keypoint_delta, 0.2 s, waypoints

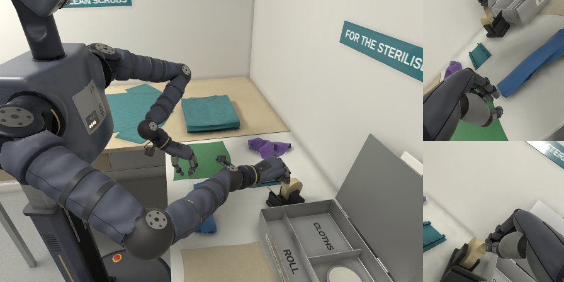R 215 611 698, 54 79 29, 69 -62 38, 0, tips 15 41 126, 21 50 126, 4 49 126, -13 47 122, -28 49 110. L -106 694 817, 9 100 0, -100 9 1, 15, tips 15 -32 124, 21 -62 125, 4 -62 125, -13 -62 122, -28 -65 109. Base. Camera 1611, -1 56 83, 100 1 0

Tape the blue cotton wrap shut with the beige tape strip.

R499489498500500500500500500t501514496i499492497m500496498r500500500l500500500 L500500500495501500504500500t500500500i500501500m500500500r500500500l500500500 B500500500
